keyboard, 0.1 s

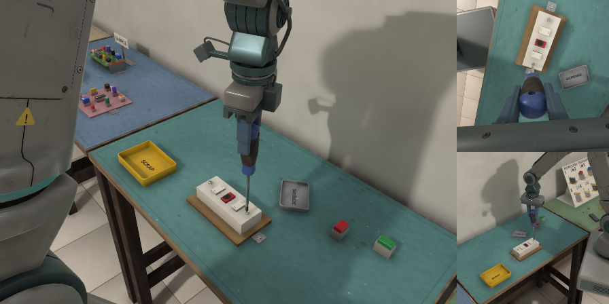R 42 366 509, 0 100 1, 42 -1 91, 31. Base. Camera 589, 1 61 79, 100 -2 0

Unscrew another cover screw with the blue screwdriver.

> d1 w1 e13 x9
